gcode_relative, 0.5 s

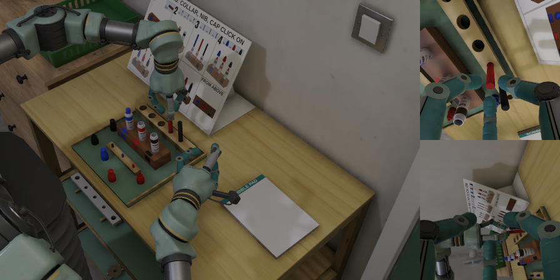R 517 -190 205, 84 52 -16, -38 35 -85, 39, tips 0 -28 146, 24 14 147, -24 14 147. L 601 61 118, 0 0 -100, 100 -1 0, 24, tips 0 20 146, 17 -10 147, -18 -10 146. Base. Camera -2 -765 1065, 47 51 -72, 74 -67 1

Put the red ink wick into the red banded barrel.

T1 G91 G1 X0.0 Y0.0 Z0.0 A0.0 B0.0 C0.0 S39.5
T2 G91 G1 X0.1 Y0.5 Z-6.3 A0.0 B0.0 C0.0 S19.7
T2 M100 (thumb) 0.0 -2.4 0.0
T2 M100 (index) -4.1 2.1 -1.0
T2 M100 (middle) 2.8 2.5 -0.3
